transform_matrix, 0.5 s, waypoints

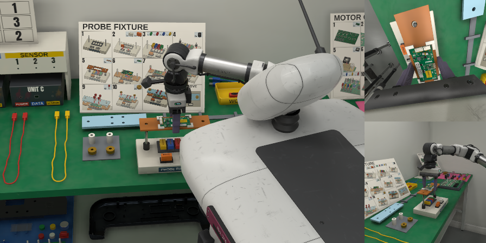R 704 18 124, 0 0 -100, 97 -25 0, 57. Camera -642 568 1205, 74 -32 -60, -37 -93 3
matrix: 0.253 0.967 0.001 0.704 0.967 -0.253 0.000 0.018 0.001 0.001 -1.000 0.124; gripper: 0.057

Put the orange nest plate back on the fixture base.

matrix: 0.252 0.968 0.001 0.704 0.968 -0.252 0.001 0.018 0.002 0.000 -1.000 0.119; gripper: 0.047
